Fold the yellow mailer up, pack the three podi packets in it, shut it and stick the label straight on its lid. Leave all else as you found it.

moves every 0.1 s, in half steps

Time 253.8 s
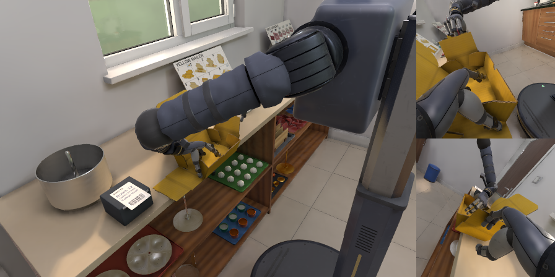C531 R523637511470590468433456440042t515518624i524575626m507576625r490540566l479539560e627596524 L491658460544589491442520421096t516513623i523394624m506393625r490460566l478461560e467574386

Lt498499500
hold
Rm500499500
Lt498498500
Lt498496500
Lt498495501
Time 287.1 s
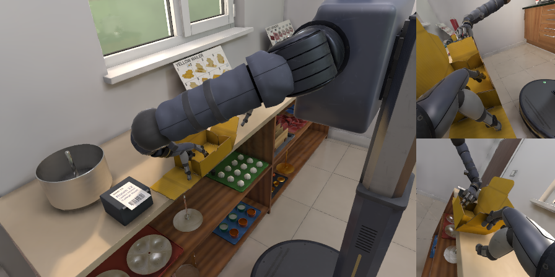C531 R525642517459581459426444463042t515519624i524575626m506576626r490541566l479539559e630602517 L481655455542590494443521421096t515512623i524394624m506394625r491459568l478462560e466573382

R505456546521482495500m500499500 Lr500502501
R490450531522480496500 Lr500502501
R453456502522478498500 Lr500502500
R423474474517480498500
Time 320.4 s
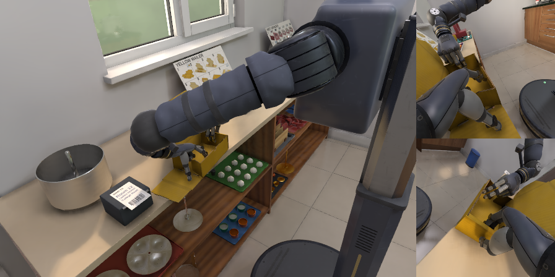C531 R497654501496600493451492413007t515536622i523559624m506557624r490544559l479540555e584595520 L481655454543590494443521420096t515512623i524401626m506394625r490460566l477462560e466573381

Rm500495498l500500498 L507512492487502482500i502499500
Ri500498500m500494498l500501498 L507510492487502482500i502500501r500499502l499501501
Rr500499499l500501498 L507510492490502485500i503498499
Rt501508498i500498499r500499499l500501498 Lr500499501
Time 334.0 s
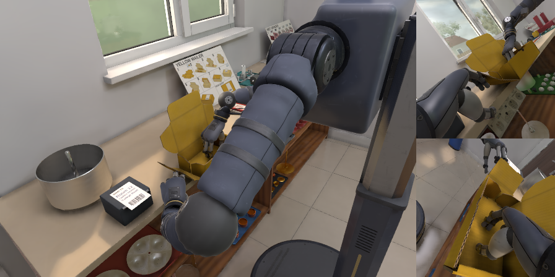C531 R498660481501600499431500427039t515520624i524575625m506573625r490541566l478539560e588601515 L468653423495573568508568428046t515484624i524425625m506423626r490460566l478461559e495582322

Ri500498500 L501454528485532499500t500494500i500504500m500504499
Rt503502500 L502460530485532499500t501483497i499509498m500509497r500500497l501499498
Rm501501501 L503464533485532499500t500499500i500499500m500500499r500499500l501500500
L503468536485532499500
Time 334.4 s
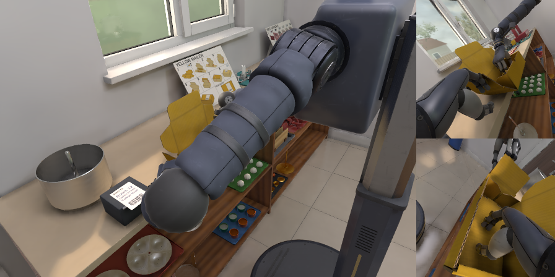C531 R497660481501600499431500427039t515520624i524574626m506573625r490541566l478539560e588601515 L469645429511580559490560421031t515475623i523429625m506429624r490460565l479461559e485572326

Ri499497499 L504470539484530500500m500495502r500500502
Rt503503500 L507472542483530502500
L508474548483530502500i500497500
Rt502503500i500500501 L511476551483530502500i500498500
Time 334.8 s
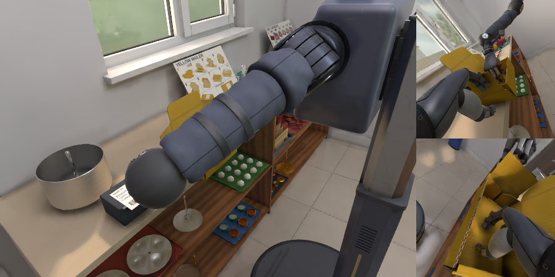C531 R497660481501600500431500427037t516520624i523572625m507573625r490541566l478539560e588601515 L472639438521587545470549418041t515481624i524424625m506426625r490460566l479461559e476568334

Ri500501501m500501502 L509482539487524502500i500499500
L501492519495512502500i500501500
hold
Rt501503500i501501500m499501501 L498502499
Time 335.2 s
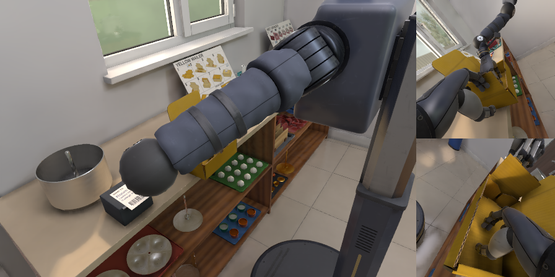C531 R497660481500600499431500427037t516520624i523572625m507573625r490541566l478539560e588601515 L473637441524589539463546419041t515481624i524425625m506425625r490460566l479461559e472567340

Ri501502500
Lm501498500
L500502504
L506508519499510502500
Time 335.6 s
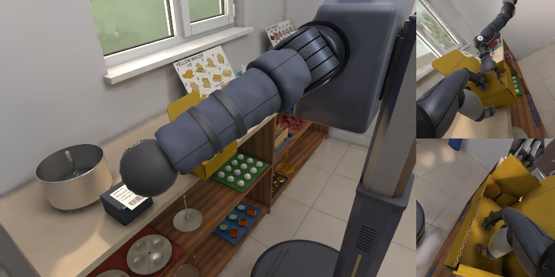C531 R498660481501600500431500427038t515520624i524573625m506574625r490541566l478539560e588601515 L473637441524589539462546419042t515481624i524425625m507424625r490460566l479461559e473567340

L512514536501522503500
L515520549501528503500
L516522550500528504500
Rt501504500 L518526546496520507500m499500500
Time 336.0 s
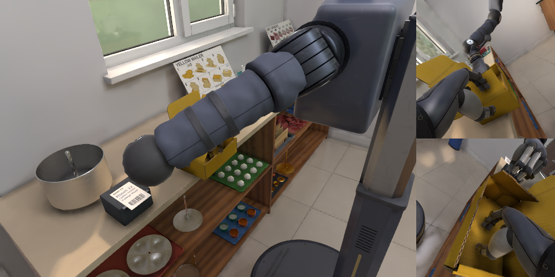C531 R498660481501600500431500427038t515520624i524573625m506574625r490541566l478539560e588601515 L477641450528589535446545429040t515481624i524427625m507426625r490460566l479461559e469572352

L521532541488508509500
L516534529481502515500i500497501
Ri499500500m500500501 L510532515476500519500i500499500
L501528503473500520500m500498501
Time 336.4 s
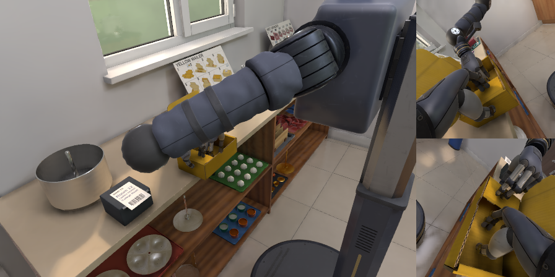C531 R498660481501600500431500427038t515521625i524574625m506574625r490541566l478539560e588601515 L480648455518596520440527425042t515481624i524424626m506424625r490460566l479461559e467571361

L493524496473500520500
L493516496482500516500
Li500501500
Lm500501500
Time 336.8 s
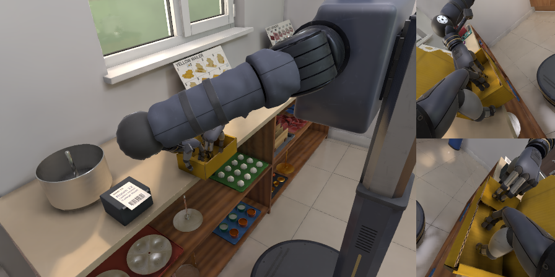C531 R498660481501600500431500427038t515521625i523573625m506574625r490541566l478539560e588601515 L479650454510599511438514423043t515481624i524424625m506423626r490460566l479461559e464566365

Rm500499501 Lm500502500
Ri501500500 Lt500497500i500501500m500501500
L494504503497500501500t500495500i500501500
L488502505494500503500i499500500
R505522503m500499501 L485502506494500503500t500496500i499500500
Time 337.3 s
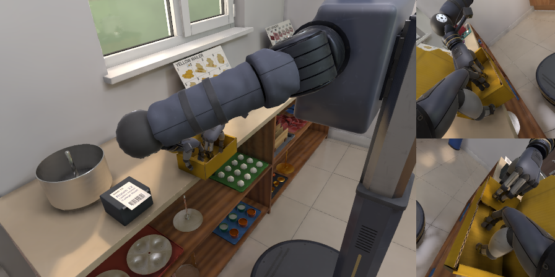C531 R498660481501600500431500427038t515521625i524573625m506574625r490541566l478539560e588601515 L478650454509599509438512423040t515477624i524423625m506422626r490460566l479461559e463565366

L485504506495500504500t500496500i500501500
L489506503493500505500t500496500i500501500
Rt501503499 L491506500493498505500t500496500m500501500
Rm500499501 L492508498493498505500t500496500
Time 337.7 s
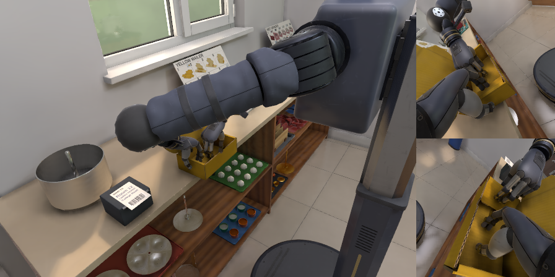C531 R498660481501600500431500427038t515520625i524573625m506574625r490541566l478539560e588601515 L477651454506600505438507422036t515474624i524423626m506422626r490460566l479461559e463564369

L492510498493500505500i500501500
Rm500499501 L494508499493500505500t500497500i500501500
Rt501504500 L496506500494500506500t500497500
Ri499500500 L496506500495500504500t500497500
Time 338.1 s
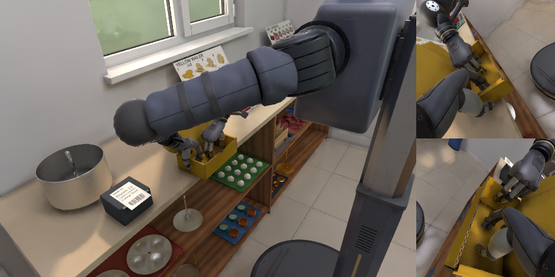C531 R498660481500600499431500427038t515520624i524573625m506573625r490541566l478539560e588601515 L476652454501600500438500422033t515469624i524422626m506422626r490460566l479461559e462562371

Rt501505500 L496508498494500503500t500497500
L496508498494500503500t500497500
L496506500495500504500t500497500
L497506501496500503500t500497500
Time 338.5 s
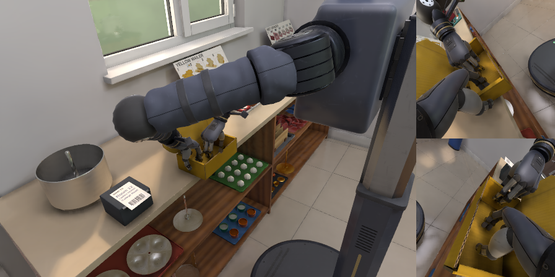C531 R498660481500600499431500427038t515520624i523573625m506573625r490541566l478539560e588601515 L475652453498600496438496422029t516466624i524422626m506422626r490460566l479461559e461560372

Ri501500500 L497504501t499497500
Rm501499501 Lt499497500
Lt500497500
Lt500497500
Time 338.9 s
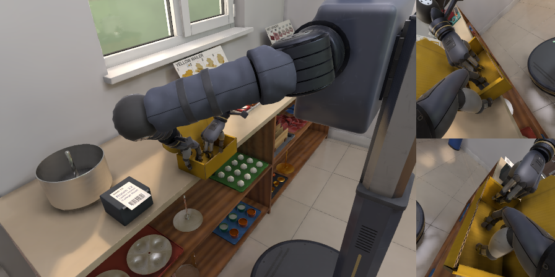C531 R497660481500600499431500427038t515520624i524573625m507573625r490541566l478539560e588601515 L475652453498600495438495422026t515463624i524422626m506422626r490460566l479461559e461560373

Rt500505500 Lt500497500
Rm500499501 Lt500497500
Lt500497500
Rt500505500 Lt500497498i500503499m500503499
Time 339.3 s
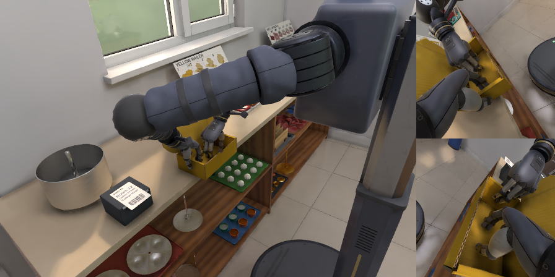C531 R497660481500600500431500428038t516520625i524573625m507573625r490541566l478539560e588601515 L475652453498600495438495422023t515460625i524422626m506422626r490460566l479461559e461560373

Rt499505500 Lt502485494i499509499m500509498r500499498l500499498
Rm499498501 Lt503475487i498515497m499515495r500500497l500500497
Lt504472485i498517497m499516495l501500497
Rt499506499 Lr500500497l501500497
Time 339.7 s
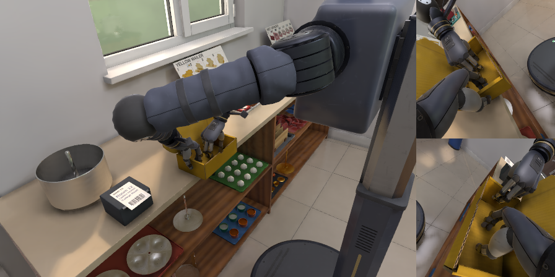C531 R497660481501600500431500428038t515520625i524573625m506573626r490541566l478539560e588601515 L475653453498600495438495422015t515456623i523426625m506426624r490460564l479461557e461560373

Lt504474486r500500497
Ll500500498
Lr500500497l500500498
Rm500499501
Lr500499497l500499498
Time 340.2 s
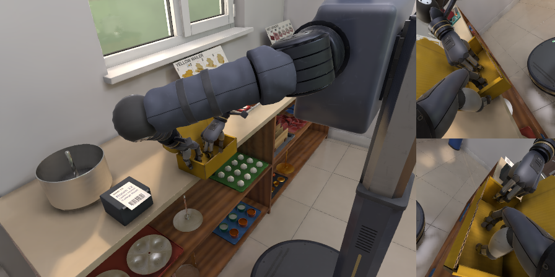C531 R497660481501600500431500427038t515520625i524573625m506573625r490541566l478539560e588601515 L475653453498600495438495422015t515456623i523426625m506426624r490460560l479460554e461560372

L499500502508500493500
Rt500507498 L496500500517500486500
L495498497521500482500r500499498l500499498
Rm501500500 L496496498524500481500
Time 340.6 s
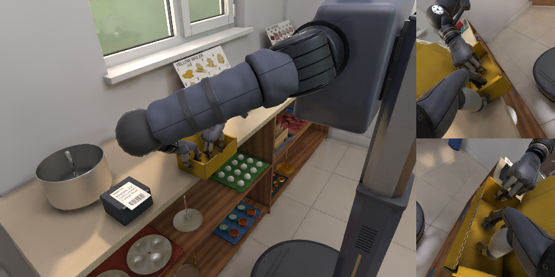C531 R497660481500600499431500427034t515523624i524572625m506572625r490541566l478539560e588601515 L475653452506600505438508422013t515455623i523427625m506427624r490459558l478459552e463566367

L496496498524500481500
Rt500501500 L496496500524500481500t503475487m500512496r500499499l500499500
Rt500500501i499501501 L496496500524500481500
Rt500499501m500502502 L496496498524500481500
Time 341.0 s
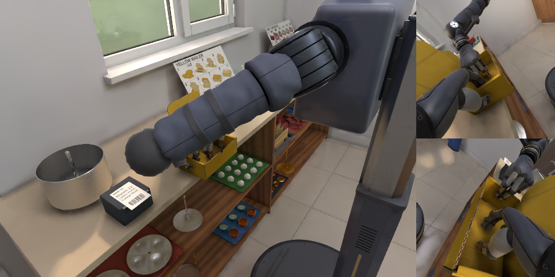C531 R497660481500600498431499428031t515526623i524572625m507572625r490541566l478539560e589602515 L475653452522594525441533426012t515455623i523428625m506428624r490458556l478458551e468574362

Rt499497501i499501501 L498496499517500486500
Rt500496501
Rt500495501
Rt500495501m500503501
Rt500494501i499503500 L499496502500500500500
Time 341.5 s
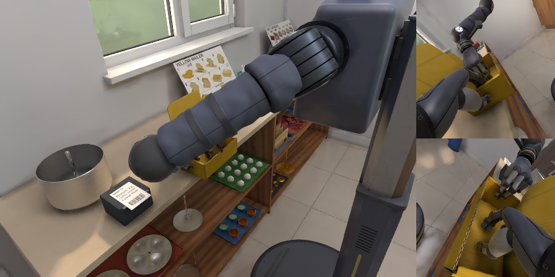C531 R497660481500600498431499427031t515525624i524572625m506571625r490541566l478539560e589602515 L475653452525592529442539428012t515455623i523428625m506428624r490458556l478458551e469577361

Rt500493502i499503501m500504502 L501496503493500505500
Rt500492502 L502496505483500514500
Rt500491502m500505502 L503498506479500518500
Rt500490501 L503498506477500517500
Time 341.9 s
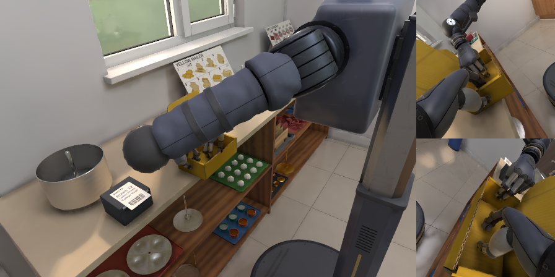C531 R497660481501600499431499427031t515526624i523572626m506571625r490541566l478539560e588601515 L475653452517597520440526425012t515456623i523429625m506429624r490458556l478458551e467572362

Rt500489501i500503500 L503500506477500517500t503473486i499512497r499499500
Rt501488501m501506501 L503502506476500519500
Rt501488501i500504500 L503504506476500519500
Rt501487501i501504500 L503506506476500519500t503471485m500508499e482454545
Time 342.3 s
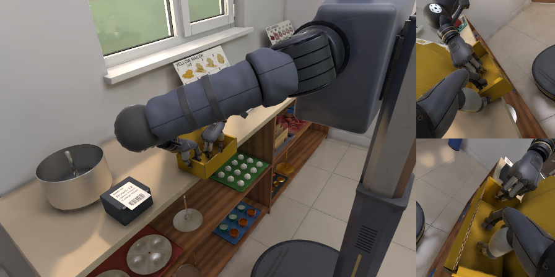C531 R497660481501600499431500428033t515524624i523572625m506572625r490541566l478539560e588601515 L475652453504600503438505422012t515458624i523430624m506431623r490457556l478458551e463564368

Rt501487501 L499506502490500506500
Rt500487501 L496506498509500491500i500509498
Rm500505502 L495506493518500484500
Rt500491501i500502500m500504501 L493506492521500482500
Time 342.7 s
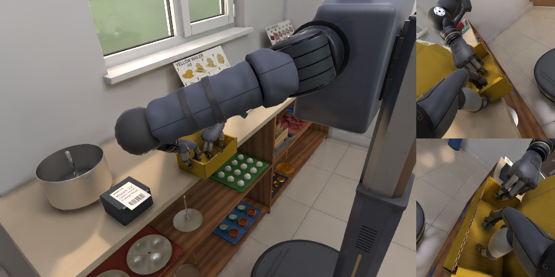C531 R497660481501600499431500428038t515520624i524574625m507573625r490541566l478539560e588601515 L475652453509599508438512422012t515456624i523429624m506430624r490457556l478458551e463565367

Rt500502500i500499500m500499500r500500499 L494504494521500482500
Rt500509499i500496500m500497500r500500497l501501498 L496502495523500483500i499512497m500510496
Rt501514497i499493499m499494498 L496502498523500483500
Rt501515497r500500497l501501497 L496500498521500482500
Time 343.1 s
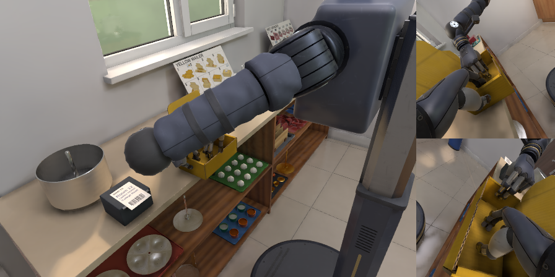C531 R497660481501600499431500428030t516527623i524574625m506569624r490541564l479540558e588601515 L475653452522594525441533426011t515454623i524428625m506428625r490457556l478458551e467573361

Rt500511498m500496499r500500497 L498498499517502486500t503474486m499512496
Rt499490502i500500501m500505502r500500503l500499502 L497496501
Rr500500502l500500502 Lt503476487i499514496
Rt499487503i501502502l500500502
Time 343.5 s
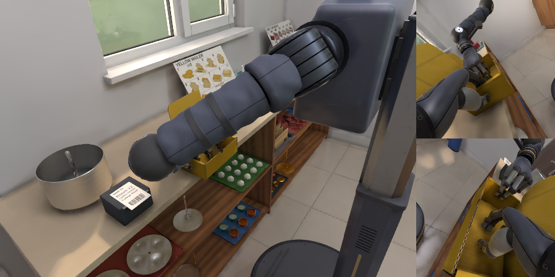C531 R497660481500600498431499428027t516529623i523572625m506570624r490540565l479539559e588602515 L475653452525592529442539428011t515454623i524428625m506428625r490457556l478458551e469577361

Rt499487502m500505501r500500501l500500501
Rt499487502 L497496501500500500500
Rt498487502i500502501m501503501 L499496502492500507500
Rt498487501 L503496504482500513500
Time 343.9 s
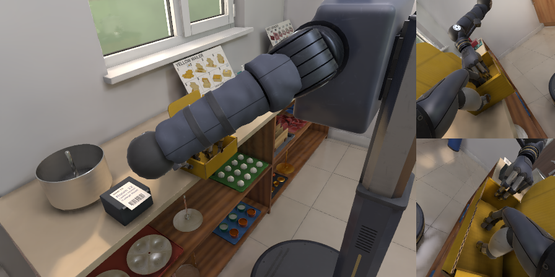C531 R497660481500600498431499428033t516525624i524571626m506574625r490540566l479539559e588602515 L475653452523593527441536427010t515454623i524428625m506428625r490457556l478458551e468575361

Rt498487501i500503500 L502498505477500517500
Rt498487501i500504500 L503498506477500517500
L503500506477500517500
Rm500501501 L503504506476500519500
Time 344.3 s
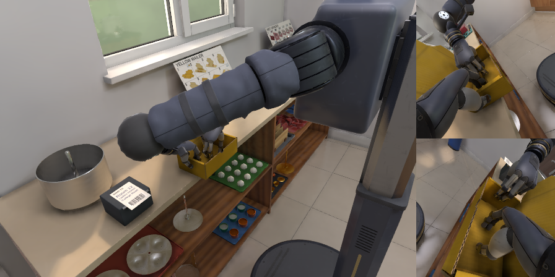C531 R497660481501600499431500428037t515521624i524573625m507574625r490540566l479539559e588601515 L475652453511599511438515423010t515455623i524429624m506429624r490457556l478458551e464567365

L502504505476500519500
Rm500501501 L502506505477500517500
L499508502493500505500t503473486i499511498m500509498
Rm500500501 L496508495512500491500
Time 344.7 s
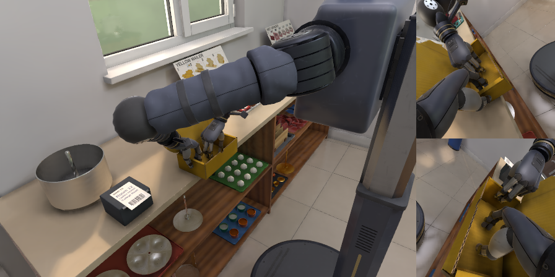C531 R497660481501600499431500428040t515519624i524574625m506574625r490540566l479539559e588601515 L475652453502600500438502422010t515456624i524431623m506431623r490457556l478458551e462561371

Ri501502500 L493506492520500484500t503472485i499509499m500507499
L492506493521500482500
Rm500500501 L494504494521500482500i498511498m500510498
Rt499493501i500501500 L496504495524500481500t502475486i498513497m500511496
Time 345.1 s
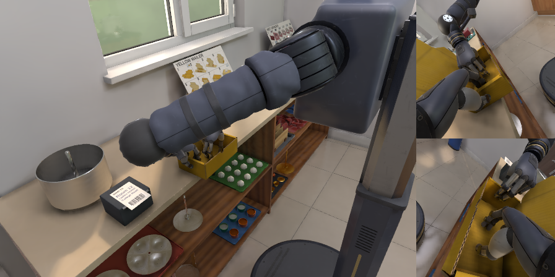C531 R497660481501600499431500428040t515519624i524575625m506573625r490540566l479539559e588601515 L475652452515597517440523424010t515454623i524428625m506429625r490457556l478458551e465569364

L495502497524500481500
Rt499494501i500499500 L495500497523500483500t503475487i499515496m500513495
Ri500498500 L496498500516500488500
hold
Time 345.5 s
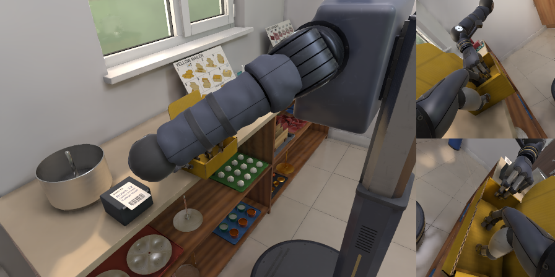C531 R497660481501600499431500428040t515519625i524574625m506573625r490540566l479539559e588601515 L475653452525592530443539428009t515452622i524428625m506428625r490457556l478458551e469577361

Rt499495501
Rm500500501 L499496502
Rt499496500
L499496502499502502500
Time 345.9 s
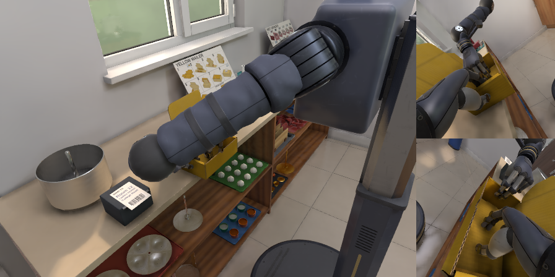C531 R497660481501600500431500428039t515519625i524573625m506573625r490540566l479539559e588601515 L475653452525592530443539428008t515452622i524429625m506429625r490457556l478458551e469577361

L501496503492502507500
Rt499497500 L502496505482500513500
L503498506477500517500
Rt499498500i499500500 L503500506476500519500
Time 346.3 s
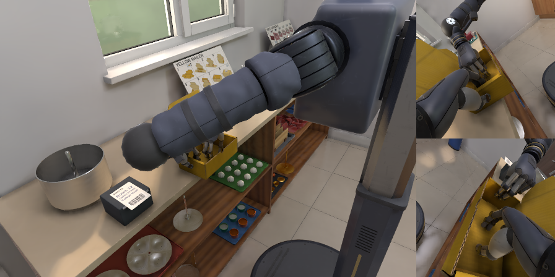C531 R497660481500600499431500428040t515519624i524573625m506573625r490540566l479539559e588601515 L475652452515597517439522424008t515453623i524430624m506430624r490457556l478458551e466571363

L503502506476500519500
L503504506476500519500
Rt499499501 L503506506476500519500
L502508505478500515500m500510498
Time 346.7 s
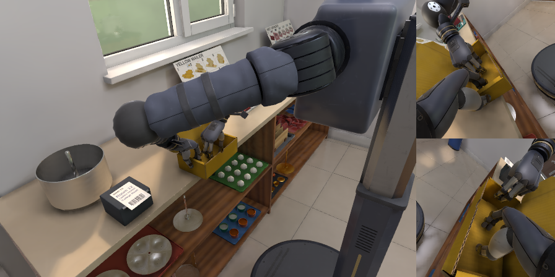C531 R497660481500600499431500428039t515519624i523573625m506574625r490540566l479539559e588601515 L475652453501600500438500422008t515454623i524431624m506431623r490457556l478458551e462562369

L499508502495502502500
Rt499499500 L495508497513502489500t503473486i498511498m499508499
Rt499499500 L494508494521500482500
Rm500498500 L494506494521500482500
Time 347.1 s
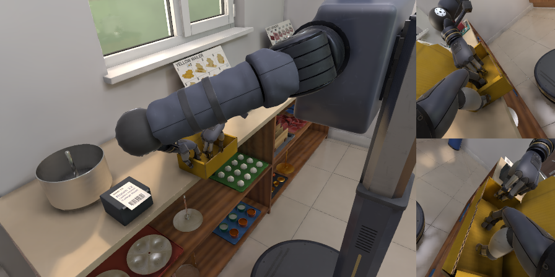C531 R497660481500600499431500428039t515519624i523573625m506574625r490540566l479539559e588601515 L475652453509599509438513422008t514454623i523430624m506431624r490457556l478458551e463565367

L494504494523500483500m500509497
Rt499500500i501500500 L495504497524500481500
L495502497524500481500
Rt499500500 L496500498521500482500t503476487i499514496m500512496
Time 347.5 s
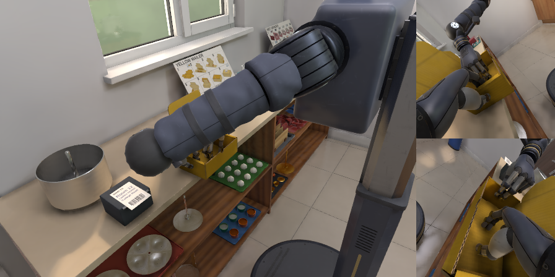C531 R497660481501600499431500428039t515519624i524573625m506574625r490540566l479539559e588601515 L475653452522594526441534427007t514452623i523429625m506430625r490457556l478458551e468574361

Rt499501500 L497500501513500489500
hold
hold
Rm500497500 L499496502501500498500
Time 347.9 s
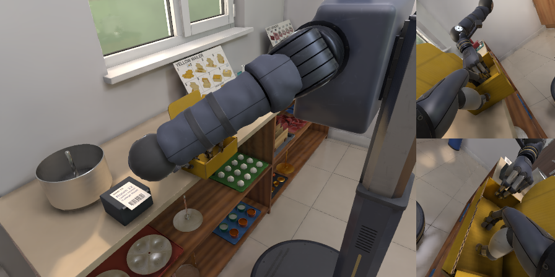C531 R497660481501600499431500428039t515519624i524573625m506574625r490540566l479539559e588601515 L475653452525592529442538428004t514451622i523432624m506432625r490457556l478458551e469576361

Rt499502501m500497501
hold
L500496504499500502500
Rt499503500 L502498505489500508500t503477488i499513496m499511496
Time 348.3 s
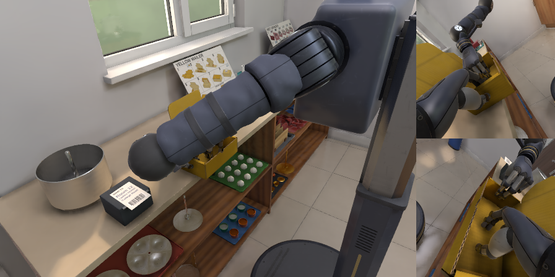C531 R497660481501600499431500428039t515519625i524573625m507574626r490540566l479539559e588601515 L475653452525593529442538428005t514451622i523432624m506432625r490457556l478458551e469576361

Rm499497500 L504498509480500516500
Rt499503499 L506500510476502519500
L506504510474502518500
Rt500503499 L506508510473500520500
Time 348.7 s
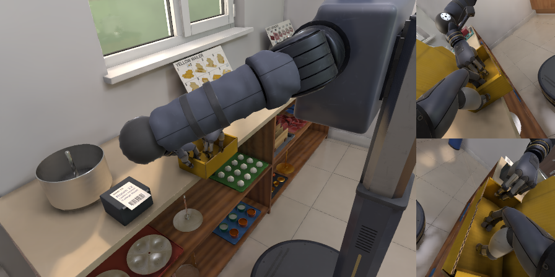C531 R498660481501600500431500428037t514520624i524573625m506571625r490540566l479539559e588601515 L475652453511599510438515423004t514452623i524433624m506433624r490457556l478458551e465569365

L506510510476500519500e481456540
Rt500504500m500501501 L503510506487500511500t504475487m500508497
Ri499500500m501501501 L502512505494500503500
Rm501502501
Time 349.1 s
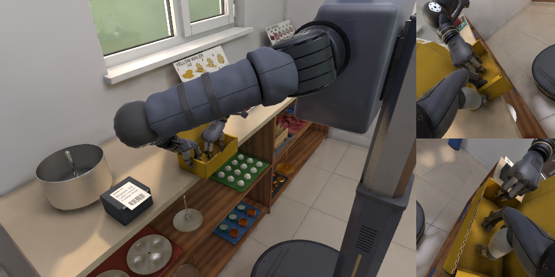C531 R498660481501600500431500428037t514520624i524573625m506571625r490540566l479539559e588601515 L475652453503600502438504422004t515453623i524434623m506434623r490457556l478458551e462562370

hold
Rm501502501 L501514503t503477488i498508498m500506498
Rm501503501 L501522503t502481491i499506499m500504499
Rt501504500 L501532503497500501500t502484493i499505499m500502500
L502538501496500503500t502484493i499504500m500504499
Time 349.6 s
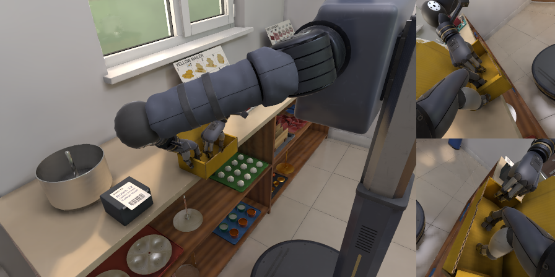C531 R498660481501600500431501428037t514520624i523573625m506572625r490540566l479539559e588601515 L475653453503600503438504422005t515453623i523434624m506434624r489457556l478458551e462563370

Rm500503501 L502542501t502485494i499503500m500503499
Ri501499501m500503501 L500542500t502486494
Li500502500m500501500
Lt501486494i500501500
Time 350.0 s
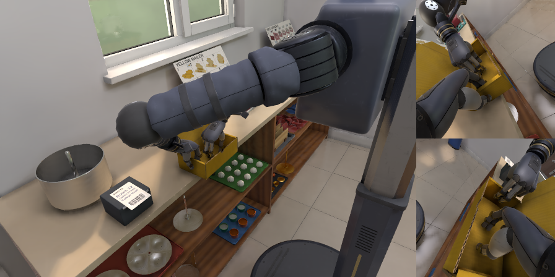C531 R498660481500600500431500428037t514521625i523573626m506573625r490540566l479539559e588601515 L475654454501600504437504422005t516455624i523434624m506435623r489457555l478458551e462563370

Rt502503499i501499500m500503501
R504522505 L499536497t501482492i500503499m500503499
R504520509499506497500 L501526498491500495500t503472486i499508497m500508497
R504516514499512497500 L500516500t503471484i499509497
